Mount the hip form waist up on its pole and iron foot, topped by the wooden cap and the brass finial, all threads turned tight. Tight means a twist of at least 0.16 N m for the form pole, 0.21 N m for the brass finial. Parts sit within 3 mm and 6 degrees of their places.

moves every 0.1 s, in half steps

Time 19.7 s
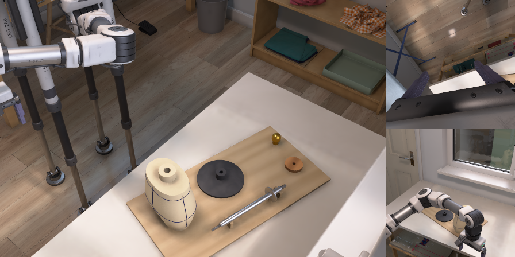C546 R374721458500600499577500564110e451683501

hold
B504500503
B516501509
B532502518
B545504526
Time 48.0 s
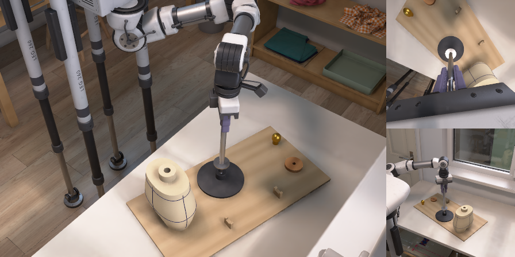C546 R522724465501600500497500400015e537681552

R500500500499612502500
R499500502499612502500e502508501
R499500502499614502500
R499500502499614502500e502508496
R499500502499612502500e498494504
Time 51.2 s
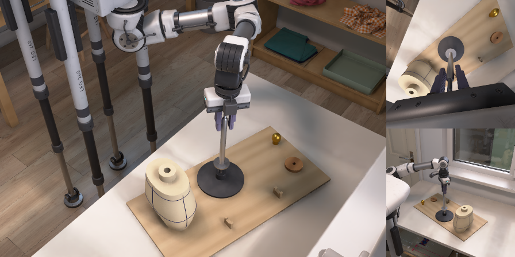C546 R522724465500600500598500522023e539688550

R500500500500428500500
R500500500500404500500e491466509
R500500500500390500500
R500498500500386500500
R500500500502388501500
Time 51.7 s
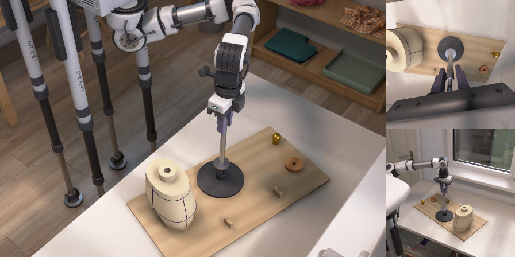C546 R522724465500600500547500588023e537680553

R500500500502388501500
R502500501500386500500e491476505
R499498502500386500500e498494504
R500500500500388500500
R500502500502388501500e500502500
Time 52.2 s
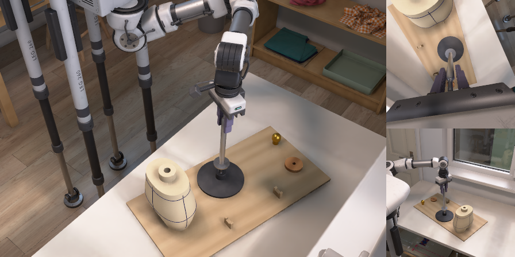C546 R522724465500600500448500585023e535675554

R500500500502386501500e500502500
R500500500500386500500e504510497
R502498501501388498500
R500500500500388500500e501502498
R500500500500386500500e501502498
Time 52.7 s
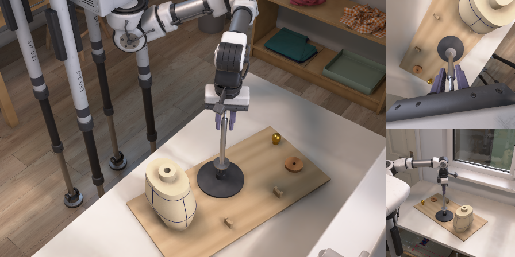C546 R522724465500600500400500498023e535675554

R500502500502388501500e504510497
R500500500502388501500e500500500
R500500500500386500500e499496502
R500500500501386498500e500498500
R500500500502388501500
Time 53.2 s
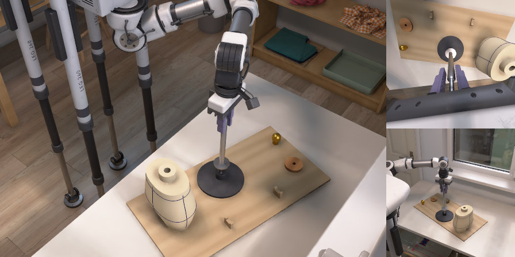C546 R522724465500600500452500412023e535676554

R500500500502388501500e500502500
R502498501500386500500e500502500
R500500500500388500500e504510497
R500500500503388499500e498496499
R498500499502406501500
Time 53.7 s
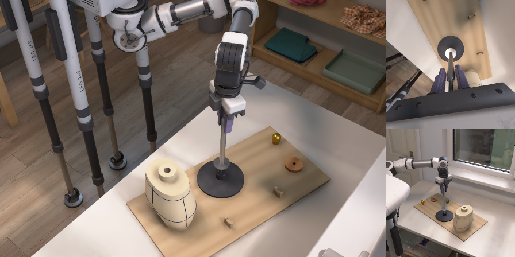C546 R522724465500600500551500414023e535675554

R500500500500430500500
R500500500500460500500
R500500500500484500500
hold
R500500500500500500488
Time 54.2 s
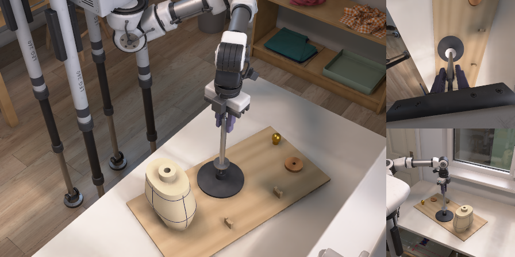C546 R522724465500600500577500436023e534672554

hold
hold
hold
hold
hold
R502500501500502500500
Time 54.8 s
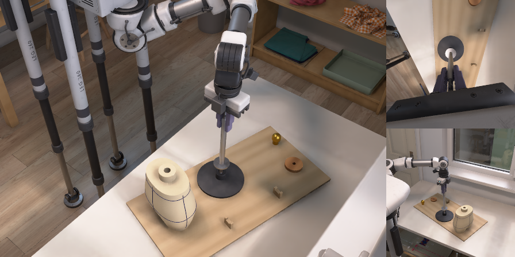C546 R522724465500600500577500436015e534672554

R502500501500518500495
R500500500500542500500
R500500500500572500500
R500500500500598500500e515538492
R500500500500610500500
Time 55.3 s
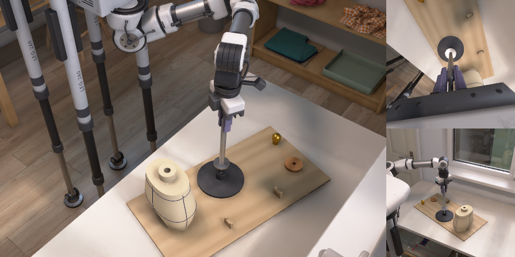C546 R522724465500600500528500404015e536677553

R500500500500612500500
R500500500499614502500
R500500500499614502500
R500500500499612502500e504512497
R499500502499612502500e502504501
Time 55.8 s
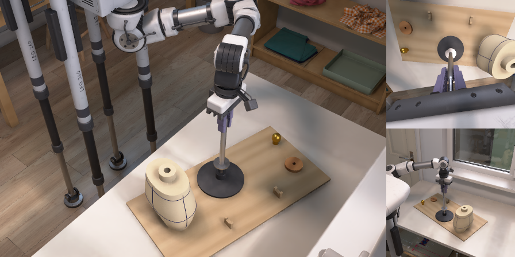C546 R522724464500600500431500427015e538684551

R499500502499614502500
R499500502499614502500e500498504
R501500503499612502500
R501500503499612502500e501502503
R502500501499614502500e498496504
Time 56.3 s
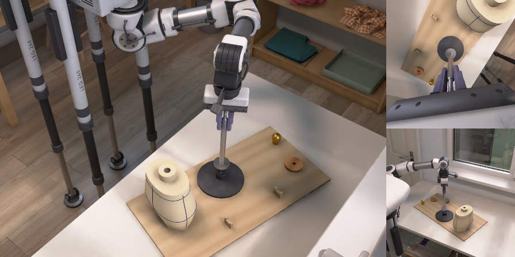C546 R522724464501600500403501523015e538685551

R502500501499614502500
R502500501499612502500e501502503
R502500501499612502500e500498504
R501500503499612502500
R502500501499614502500e499498502
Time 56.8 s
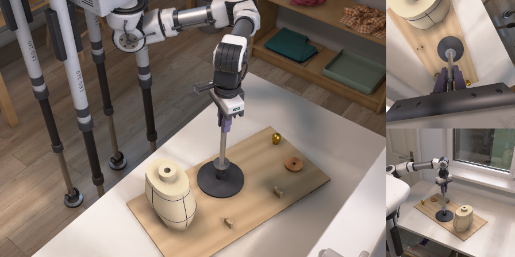C546 R522724464501600500471500596015e538685551

R502500501499614502500
R502500501499612502500e502504501
R502500501499612502500e499494502
R502500501499612502500
R503500499499614502500e499498502
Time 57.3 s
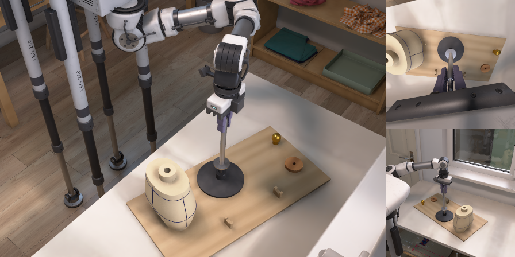C546 R522724465500600500568500573015e539685552

R503500499499612502500e499496502
R503500499497594501500
R501500498497570501500
R501500498499540502500
R501500498499516502500
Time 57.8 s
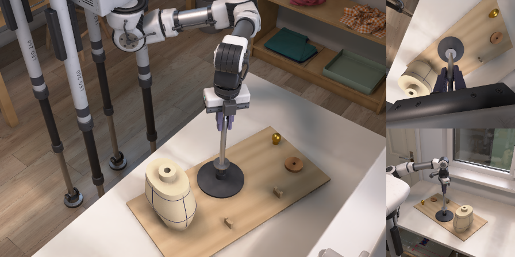C546 R522724465500600500599500517015e539686551

hold
hold
R501500498499498502510
R501500498499498502508
hold
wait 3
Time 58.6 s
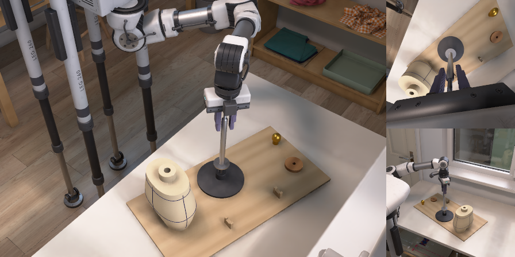C546 R522724465500600500599500517025e539687551

R500500500500492500500
R500500500500470500500
R500502500500442500500
R500500500500414500500
R500498500500396500500
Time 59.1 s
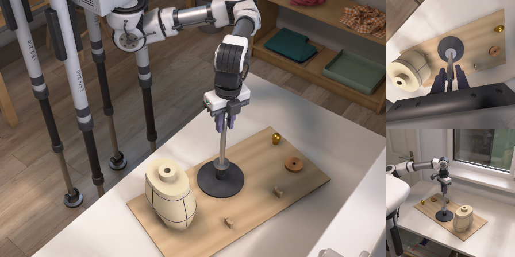C546 R522724465500600500584500554023e538684552

R500500500500388500500
R499500502502388501500e487460509
R500500500502388501500
R500500500500386500500e495488502
R500500500500386500500
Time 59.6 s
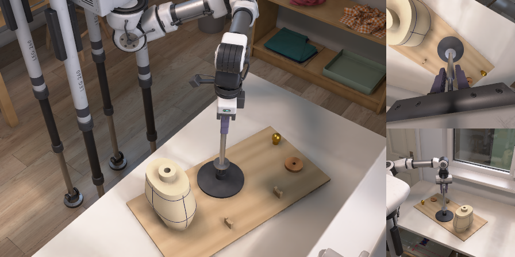C546 R522724465500600500497500600023e536676554

R502500501500388500500e500500500
R502498501502388501500e501502498
R500500500502388501500e499498497
R500500500500386500500e500500500
R500500500501386498500e500500500
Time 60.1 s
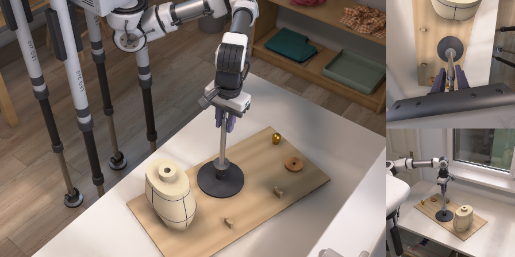C546 R522724465500600500412500548023e535676554

R500500500502388501500e503508499
R500500500502388501500
R500500500500386500500e502502501
R500500500501386498500e500500500
R500502500500388500500e501502498
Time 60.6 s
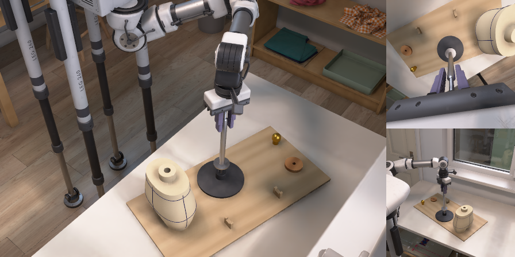C546 R522724465500600500415500448023e535676554

R500500500502388501500e499498502
R500498500502388501500e501504498
R500500500503386499500e501504498
R500500500501386498500e497494501
R500500500500388500500e500500500
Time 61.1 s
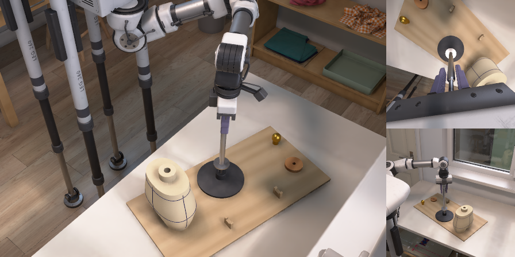C546 R522724465500600500502500400023e535675554

R500500500500388500500
R500500500502396501500e496488500
R500500500502416501500e504506497
R500500500500444500500
R500500500500472500500e502504501
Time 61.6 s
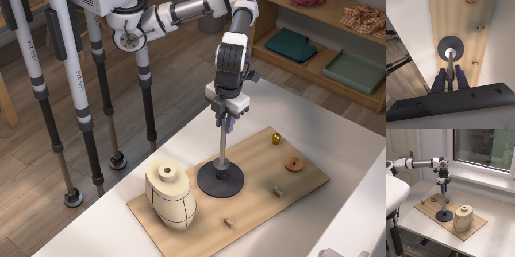C546 R522724465500600500575500434023e535675554

hold
hold
R500500500500502500488
hold
R500500500
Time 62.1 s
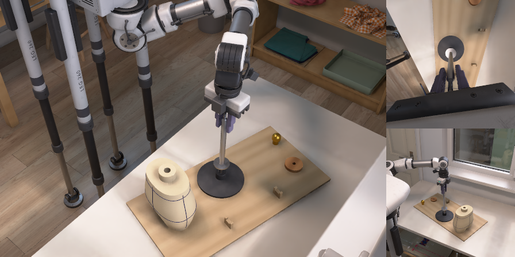C546 R522724465500600500577500436023e535675554

hold
hold
hold
R500500500500508500500
R500500500500530500495
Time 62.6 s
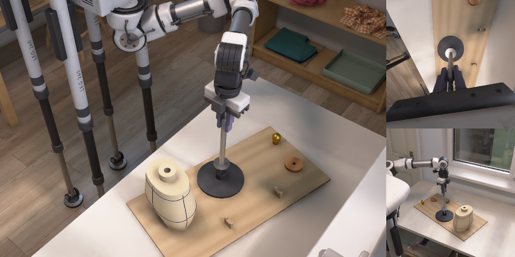C546 R522724465500600499575500434016e535675554

R500502500500556500500
R500502500500584500500
R500502500500604500500
R500502500500612500500e511538490
R500502500500614500500
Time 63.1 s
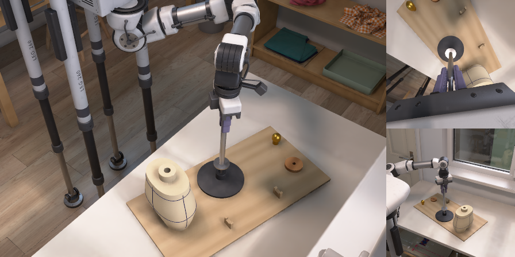C546 R522724465500600500508500400015e538682552

R500502500499614502500e504516495
R500502500499614502500e501502503
R499502502499612502500
R500502500499612502500e501502503
R499502502499614502500
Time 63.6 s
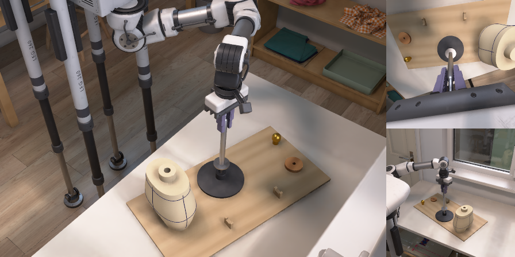C546 R522724464500600500418500443015e538684551

R499502502497614501500e502508501
R502502501499614502500e499496506
R501502503499612502500
R501502503499612502500e501502503
R502502501499614502500e500498504
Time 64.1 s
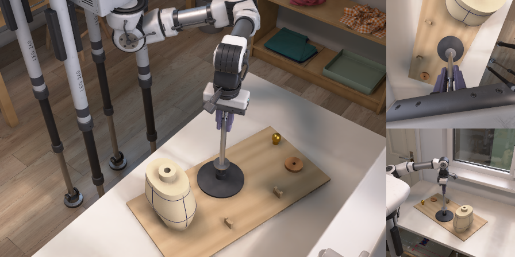C546 R522724464501600500410501543015e538685551

R502502501499614502500
R502502501499612502500e500500504
R502502501499612502500e500498504
R502502501499612502500e502508501
R502502501499614502500e499498502
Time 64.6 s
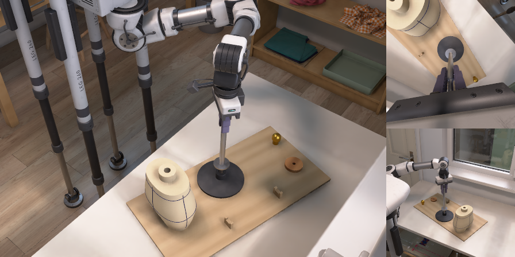C546 R522724465501600500491500600015e538685551

R502502501499614502500
R502502501499612502500e501502503
R503502499499612502500e499496502
R503502499499614502500
R503502499499604502500
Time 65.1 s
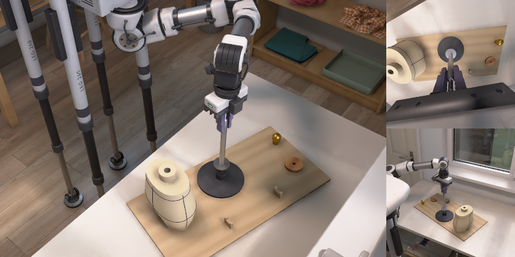C546 R522724465500600500582500557015e538685551

R503502499499582502500
R501502498499556502500
R501502498499528502500
hold
hold
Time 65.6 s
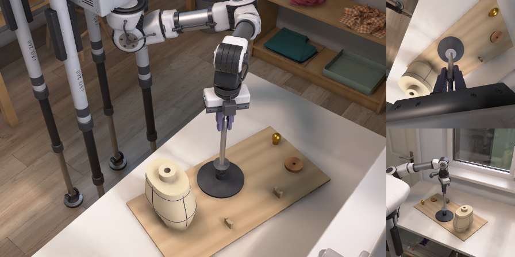C546 R522724465501600500599499516015e539689550

R500500500500500500500
hold
hold
hold
R501500498500500500510
R500500500500500500508
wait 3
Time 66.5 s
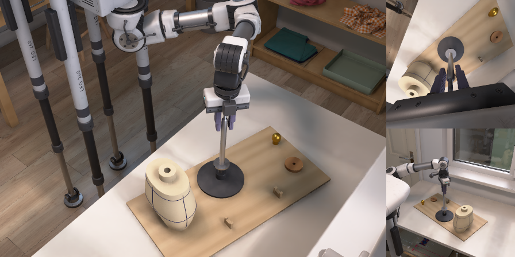C546 R522724465501600500599499516023e539689551

R501500498499484502500e496480509
R501500498499462502500e490460511
R502500501500434500500
R502500501500406500500
R500502500502392501500
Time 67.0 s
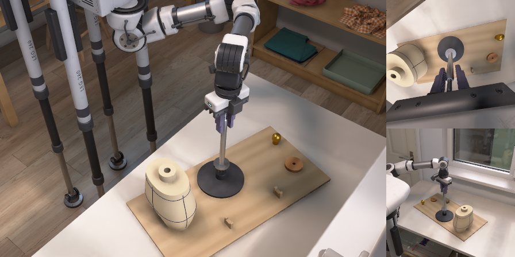C546 R522725465500600500575500567023e537681553

R500500500502388501500e492478503
R500500500500388500500
R500500500500386500500
R500498500502386501500e495484502
R500498500502388501500e504508497
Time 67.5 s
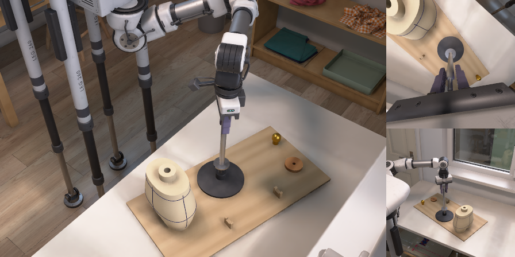C546 R522724465500600500480500598023e535675554

R500500500500388500500
R500502500501386498500e502504501
R500500500503386499500
R500500500502388501500e501502498
R502500501500388500500e502504501
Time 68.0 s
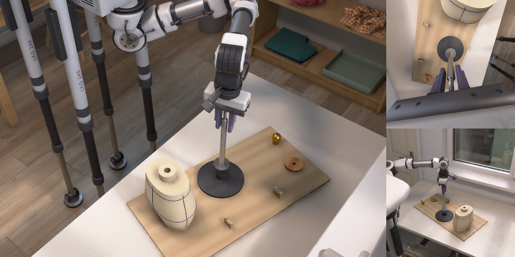C546 R522725465500600500405500532023e535675554

R500500500500388500500e504508502
R500500500500386500500e500502500
R500500500500386500500e497494501
R500500500502388501500e500502500
R500500500502388501500
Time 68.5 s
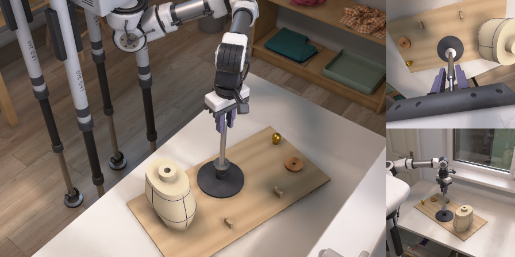C546 R522725465499600500424500435023e535676554

R500500500502386501500e501502498
R500498500501386498500e502502501
R500500500501388498500e504510500
R500500500502388501500e500500500
R500500500502388501500e500500500
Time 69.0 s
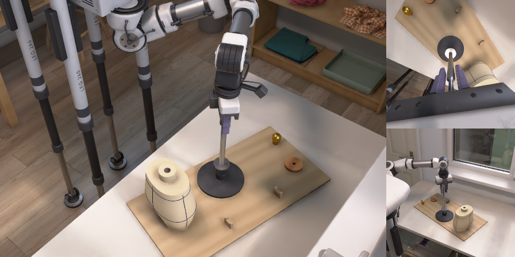C546 R522725465500600500518500402023e536676554

R500500500500386500500e499498502
R500500500500400500500
R500500500502424501500
R500500500502454501500
R500500500500480500500
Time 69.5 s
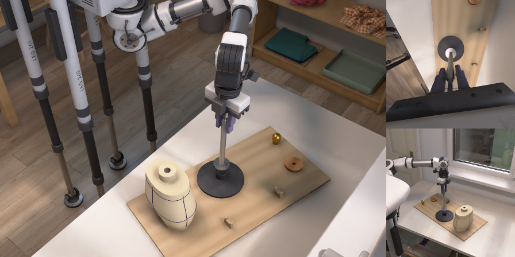C546 R522725465500600500577500436023e534673554

hold
R500500500500500500476
hold
hold
hold
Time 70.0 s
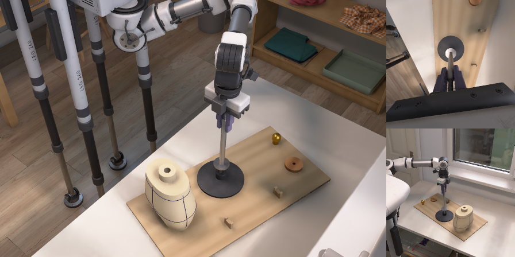C546 R522725465500600500577500437015e534672554

R501500498500502500500
R500500500500514500500
R500500500500534500500e508518497
R500500500500560500500
R500500500500584500500
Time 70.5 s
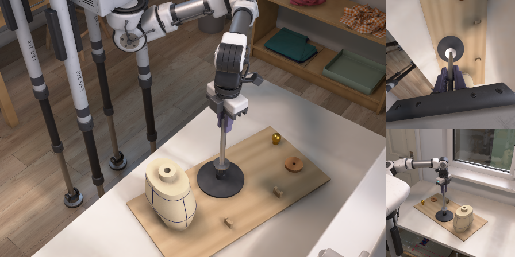C546 R522725465500600500553500415015e535675554

R500500500500598500500
R500502500500602500500
R500502500500602500500
R500502500499602502500
R500502500499602502500
